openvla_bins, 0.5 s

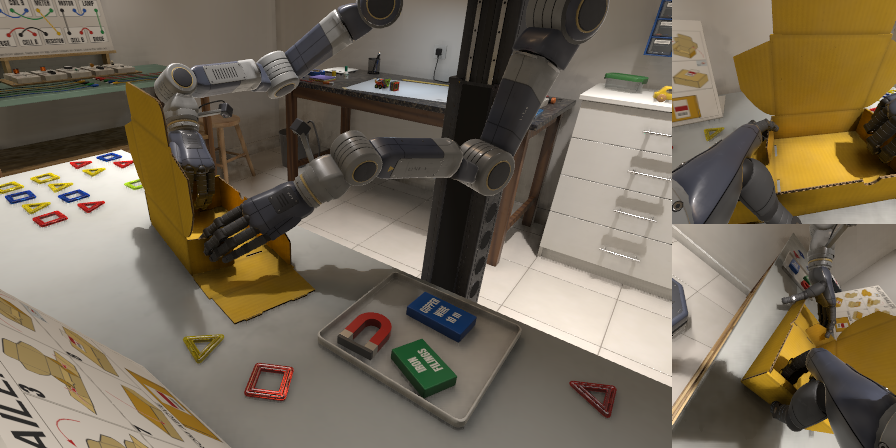R -287 -50 879, -20 90 39, 60 42 -68, 21, tips 15 28 124, 24 64 125, 6 63 125, -10 45 77, -21 39 59. L -160 18 745, -52 53 68, 68 -23 70, 96, tips 15 31 112, 24 -125 112, 2 -127 112, -13 -124 110, -29 -120 90. Base. Camera 1209, 3 -88 -47

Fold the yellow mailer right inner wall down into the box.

128 126 127 128 128 128 13 128 128 128 128 125 128 129 125 128 128 124 117 128 128 128 128 127 128 129 130 127 255 128 127 128 125 129 128 130 130 129 128 128 128 128 128 128 128 128 128
